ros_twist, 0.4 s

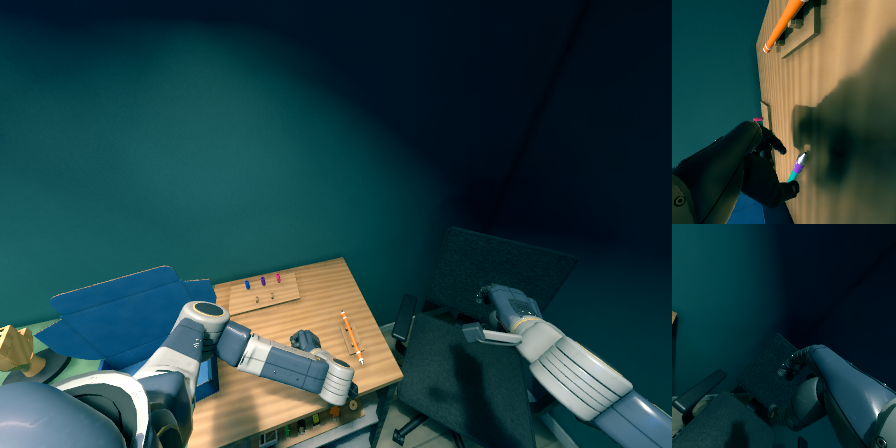R 521 -199 1056, 42 0 -91, 91 1 42, 42, tips 15 18 124, 24 73 126, 6 76 125, -10 40 66, -21 39 60. L 406 255 811, -15 74 -66, -99 -17 4, 27, tips 14 -18 124, 15 -76 126, 7 -44 68, -10 -41 60, -21 -40 54. Base. Head 18 33. Camera 118 27 1504, 80 26 -55, 31 -95 0

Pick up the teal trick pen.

right_twist: {linear: {x: 0.000, y: 0.000, z: 0.000}, angular: {x: 0.00, y: 0.00, z: 0.00}}
right_gripper: {position: 0.029}
right_thumb: {thumb_x: 0.000, thumb_y: 0.009, thumb_z: 0.000}
right_index: {index_x: 0.000, index_y: -0.008, index_z: -0.001}
right_middle: {middle_x: 0.000, middle_y: -0.006, middle_z: 0.000}
right_ring: {ring_x: 0.000, ring_y: 0.000, ring_z: 0.000}
right_little: {little_x: 0.000, little_y: 0.000, little_z: 0.000}
left_twist: {linear: {x: 0.037, y: -0.031, z: 0.125}, angular: {x: -0.62, y: 0.00, z: -0.03}}
left_gripper: {position: 0.039}
left_thumb: {thumb_x: 0.000, thumb_y: 0.002, thumb_z: 0.000}
left_index: {index_x: 0.000, index_y: -0.003, index_z: 0.000}
left_middle: {middle_x: 0.000, middle_y: 0.000, middle_z: 0.011}
left_ring: {ring_x: 0.000, ring_y: 0.000, ring_z: 0.007}
left_little: {little_x: 0.000, little_y: 0.000, little_z: 0.003}
cmd_vel: {linear: {x: 0.000, y: 0.000}, angular: {z: 0.000}}
head: {pan: 0.00, tilt: 0.00}
